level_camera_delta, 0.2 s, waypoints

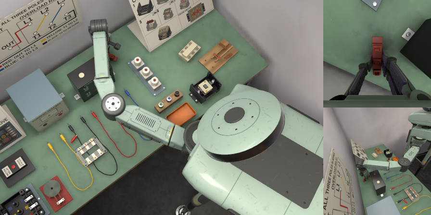R -235 1599 852, 0 100 0, -35 0 -94, 24. Base. Camera 1623, 2 94 34, 100 -2 0

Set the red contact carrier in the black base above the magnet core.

R500471500500500500491 B500500500
